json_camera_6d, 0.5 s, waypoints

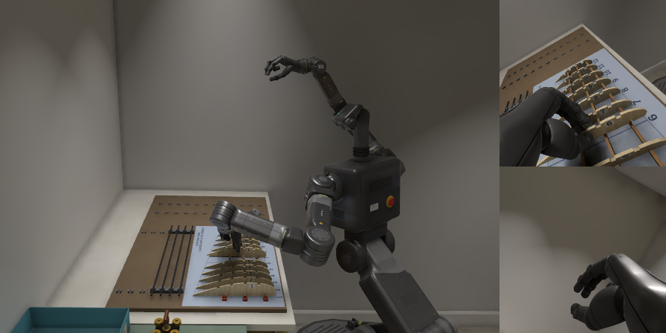R 85 -374 1807, -76 65 -10, -54 -71 -45, 14, tips 15 32 125, 23 62 125, 7 61 125, -10 40 66, -22 40 59. L -42 286 1543, 16 91 38, 6 37 -93, 0, tips 15 -39 124, 24 -53 126, 6 -53 125, -10 -43 55, -22 -41 51. Base. Camera 820, 4 -95 -31
{"right": {"position": [0.085, -0.374, 1.807], "rotation": [0.359, 0.288, -0.888, -0.545, -0.707, -0.450], "gripper": 0.014, "thumb": [0.015, 0.032, 0.125], "index": [0.023, 0.062, 0.125], "middle": [0.007, 0.061, 0.125], "ring": [-0.010, 0.040, 0.066], "little": [-0.022, 0.040, 0.059]}, "left": {"position": [-0.042, 0.286, 1.543], "rotation": [0.985, -0.175, -0.008, 0.059, 0.374, -0.925], "gripper": 0.000, "thumb": [0.015, -0.039, 0.124], "index": [0.024, -0.053, 0.126], "middle": [0.006, -0.053, 0.125], "ring": [-0.010, -0.043, 0.055], "little": [-0.022, -0.041, 0.051]}, "base": [0.000, 0.000, 0.000]}

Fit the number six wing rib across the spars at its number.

{"right": {"position": [0.085, -0.374, 1.808], "rotation": [0.359, 0.288, -0.888, -0.545, -0.707, -0.450], "gripper": 0.015, "thumb": [0.015, 0.032, 0.124], "index": [0.023, 0.062, 0.125], "middle": [0.007, 0.061, 0.125], "ring": [-0.010, 0.041, 0.065], "little": [-0.021, 0.040, 0.059]}, "left": {"position": [-0.042, 0.289, 1.543], "rotation": [0.984, -0.177, -0.008, 0.059, 0.371, -0.927], "gripper": 0.000, "thumb": [0.017, -0.056, 0.118], "index": [0.021, -0.044, 0.121], "middle": [0.006, -0.044, 0.121], "ring": [-0.010, -0.044, 0.055], "little": [-0.021, -0.041, 0.051]}, "base": [0.000, 0.000, 0.000]}
